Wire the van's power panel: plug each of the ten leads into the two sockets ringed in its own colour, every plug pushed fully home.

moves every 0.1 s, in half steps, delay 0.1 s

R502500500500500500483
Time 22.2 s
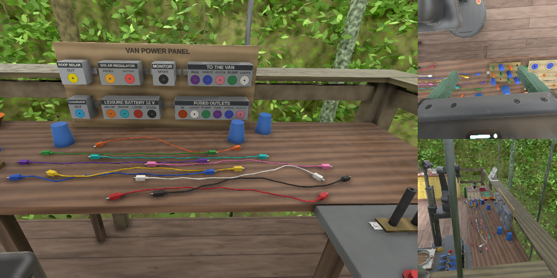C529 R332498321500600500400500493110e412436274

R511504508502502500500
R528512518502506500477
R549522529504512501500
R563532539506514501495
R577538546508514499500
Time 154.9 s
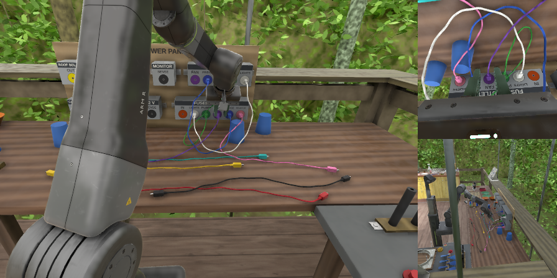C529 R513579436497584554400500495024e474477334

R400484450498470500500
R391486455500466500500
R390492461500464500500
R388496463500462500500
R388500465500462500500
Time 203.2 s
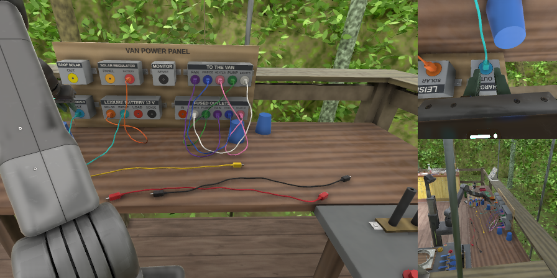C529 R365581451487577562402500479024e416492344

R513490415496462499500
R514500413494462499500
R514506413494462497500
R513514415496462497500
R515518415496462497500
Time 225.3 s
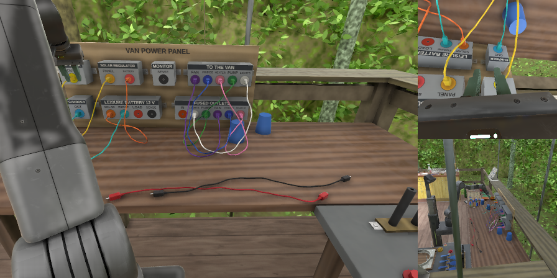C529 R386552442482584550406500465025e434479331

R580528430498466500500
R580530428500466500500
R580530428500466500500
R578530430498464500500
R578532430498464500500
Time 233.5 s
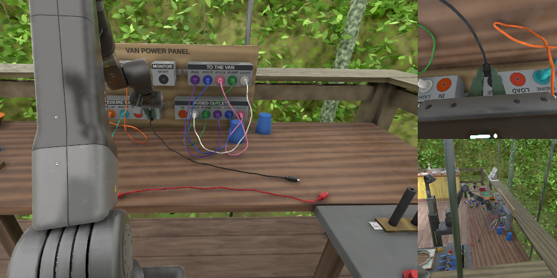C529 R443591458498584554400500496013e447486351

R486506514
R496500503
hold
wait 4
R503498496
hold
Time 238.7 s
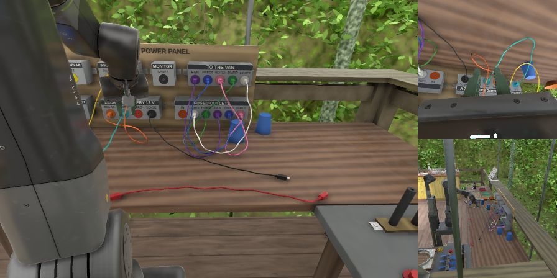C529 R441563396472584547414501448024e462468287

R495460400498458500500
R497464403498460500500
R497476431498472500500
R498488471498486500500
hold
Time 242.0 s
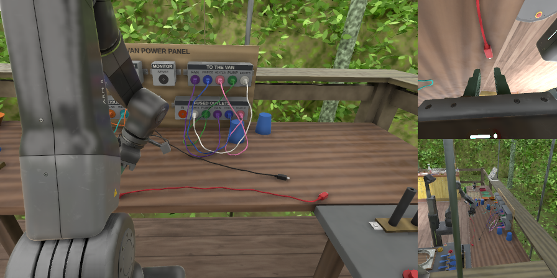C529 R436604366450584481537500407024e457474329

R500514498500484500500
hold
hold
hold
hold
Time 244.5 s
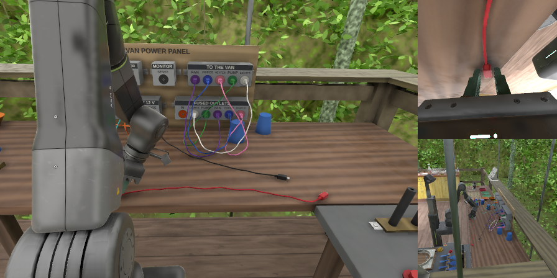C529 R437614366453585476545500411023e456479341

hold
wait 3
R499486492
R500472484500502500500
R498462467500510500500
R494460455500522500500
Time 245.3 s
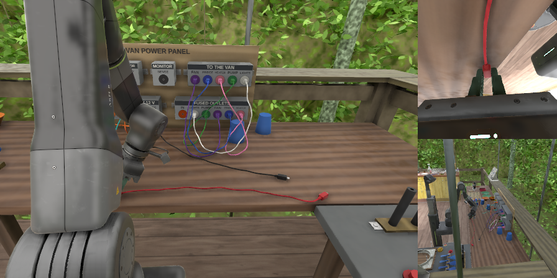C529 R437611364453585477543500410014e456476334

R489454446500530500500
R486452452500534500500
R483454492500536500500
R479460540500538502500
R480472572500538502500
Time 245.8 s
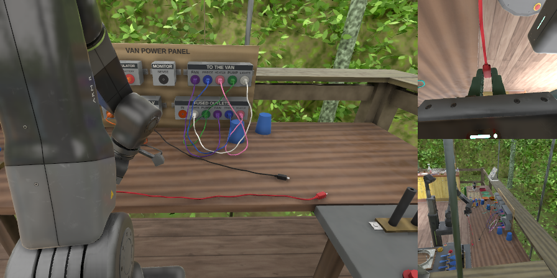C529 R433599356448585492515500401014e458470310

R485482581500536500500
R489486583500536500500
R491488584500538500500
R491490584502538500500
R491490584502538500500
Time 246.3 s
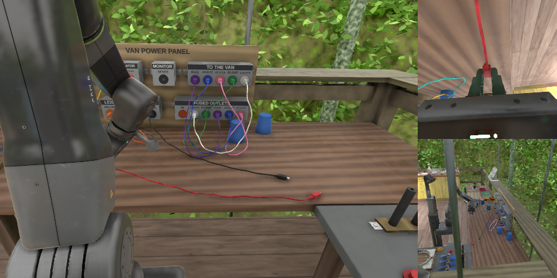C529 R430594378448585510481499402014e457471315

R493492584502538500500
R495494584500538500500
R495492584500538500500
R495492584502536500500
R495494582502536500500
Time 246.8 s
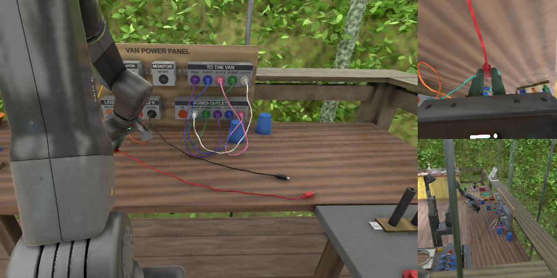C529 R428592401455585527448500414014e454473323

R497496582502538500500
R497494582502538500500
R497494582502538500500
R497496580500538500500
R497496580500538500500
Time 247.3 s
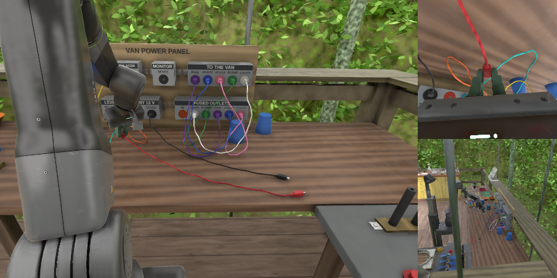C529 R427592423466585541423500437014e450477333

R499496581502538500500
R499496581502538500500
R500498579500538500500
R500498579500538500500
R500498573502538500500
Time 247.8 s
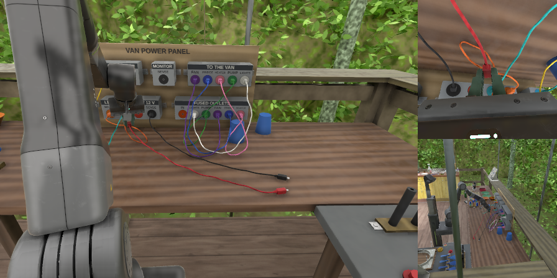C529 R427591445482585550406500467014e443483345

R502500563502538500500
R504502547502534500500
R503502535502528500500
R504500519502516500500
hold
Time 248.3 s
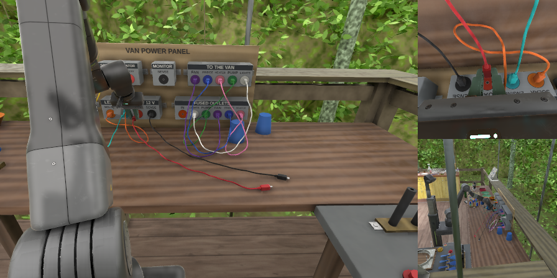C529 R427592459498584554400500495014e439489353

hold
hold
R500498512
R499498526
R498500528
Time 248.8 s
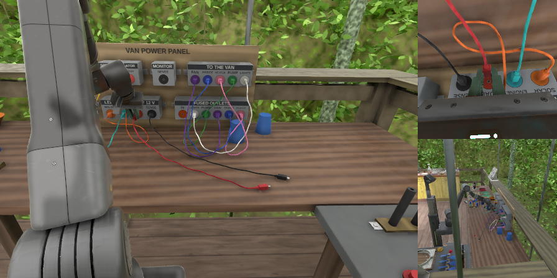C529 R427592461498584554400500496014e439491355

R501500522
R502498518
R500498516
R500498516
R500500518502500500500
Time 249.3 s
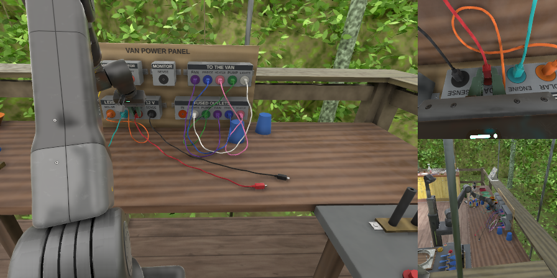C529 R427592466498585553400500496014e438493358

R499500522504500501500
R499502524506500501500
R499502522
hold
hold
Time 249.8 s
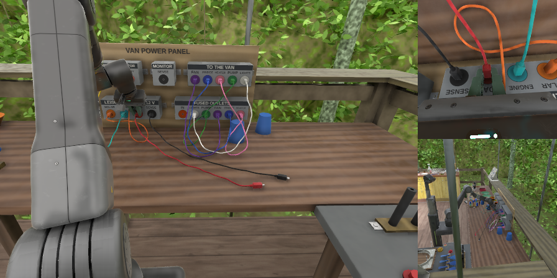C529 R427592468498584554400500497014e438494359

R499500508
R500498502502500500511
R500498500
hold
hold
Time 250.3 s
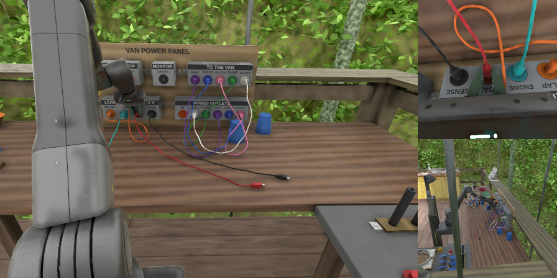C529 R426592468498584554400500497025e438494359

R501494496
R502480484
R502466468
R504462440
R503464416
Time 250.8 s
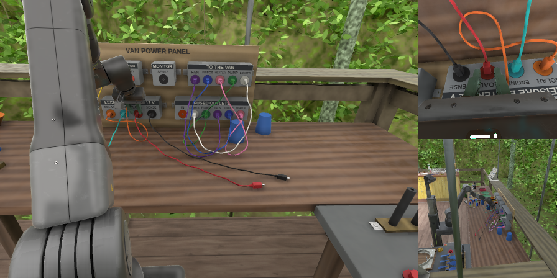C529 R427587462498584554400500497025e439488352

R503468400
R504474392
R511478388
R518480393
R551490408498510500500
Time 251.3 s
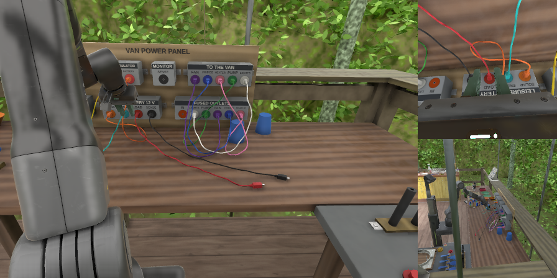C529 R429580434498584555400500497025e445476330

R580502426498522500500
R601512439500532500500
R606514447500536500500
R608514450500538500500
R609514452498540500500
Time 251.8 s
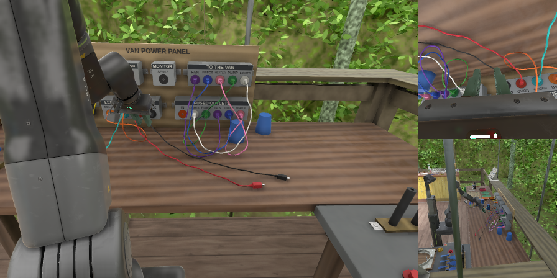C529 R454582417513584553403500524025e453472319

R609514454498540500500
R609516454500540500500
R609518456500538500500
R609516456500538500500
R609516456500538498500
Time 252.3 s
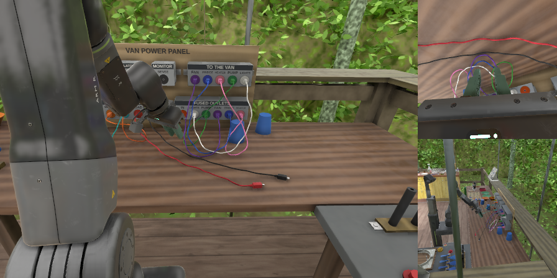C529 R483587405530584544418499557025e459471317

R609518454500540498500
R609520456498540500500
R608520458498540500500
R608522458500538500500
R607524456500538498500
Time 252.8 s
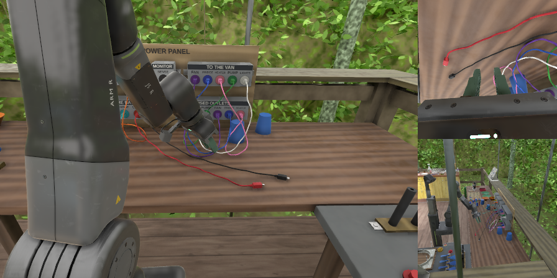C529 R512592394543585531443499582025e467472322

R605526455500538498500
R602528459500540500500
R594534462500540500500
R581536466498538500500
R556536475498534498500
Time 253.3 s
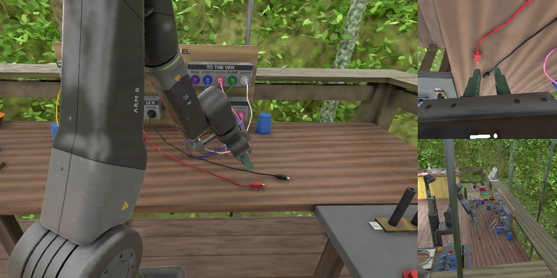C529 R538601383551585513475500597025e479477331

R530534484500528498500
R513520494500516498500
hold
R498498498500500500500
hold
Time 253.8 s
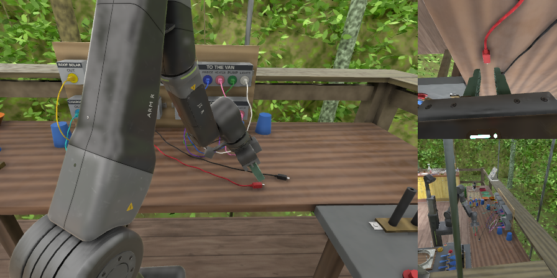C529 R542606381553585506488500599025e483480337

hold
R498500500
hold
R498504500
R498512500500502500500
R500524500
R500532500500504500500
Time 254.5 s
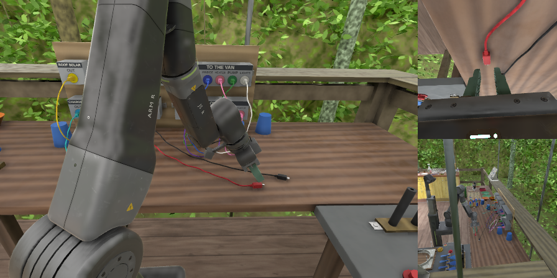C529 R542608381553585506489500599025e485481339

R498532498
R498520500
R498510500
R498508500
R498506498
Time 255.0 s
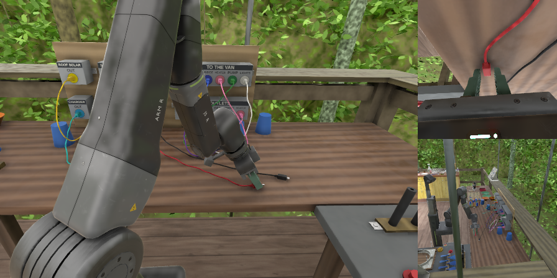C529 R542614381553585505490500600025e488484343

hold
hold
R498498500500500500476
hold
hold
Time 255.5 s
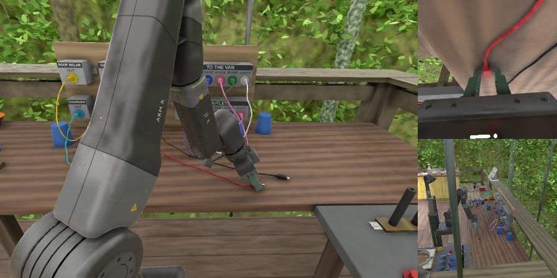C529 R542615381553585505491500600016e488485343

hold
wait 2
R496478497
R490456499500498500500
R476432501500488500500
R463416503500478500500
